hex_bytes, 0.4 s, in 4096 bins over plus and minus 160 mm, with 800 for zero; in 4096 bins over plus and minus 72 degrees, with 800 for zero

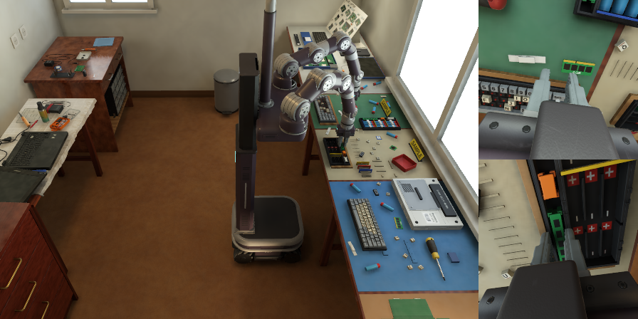R 594 1401 1727, 0 100 1, -100 0 -2, 20. L 679 1339 2009, -1 100 -1, 2 -1 -100, 25. Base. Camera 1435, 0 66 75, 100 0 0

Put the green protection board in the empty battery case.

8227FA700800800800AC47FE81A802800800800BC9800800800
